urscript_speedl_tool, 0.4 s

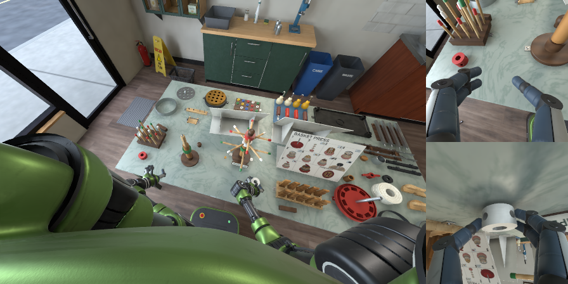R 290 980 246, 40 74 54, -79 0 61, 50, tips 0 -31 144, 12 36 146, -12 35 147. L -360 878 306, -8 66 75, 96 26 -13, 52, tips 0 35 145, 12 -34 147, -12 -34 146. Base. Camera 1009, 0 86 50, 100 0 0

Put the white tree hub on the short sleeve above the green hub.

speedl(in_tool([0.007, 0.132, -0.054, -0.12, 0.07, 0.14]), a=5) # right
rq_move(183) # right
set_thumb([0.000, 0.000, 0.000]) # right
set_index([0.000, 0.000, 0.000]) # right
set_middle([0.000, 0.000, 0.000]) # right
speedl(in_tool([0.000, 0.000, 0.000, 0.00, 0.00, 0.00]), a=5) # left
rq_move(150) # left
set_thumb([0.000, 0.000, 0.000]) # left
set_index([0.000, 0.000, 0.000]) # left
set_middle([0.000, 0.000, 0.000]) # left
set_base([0.000, 0.000, 0.000])
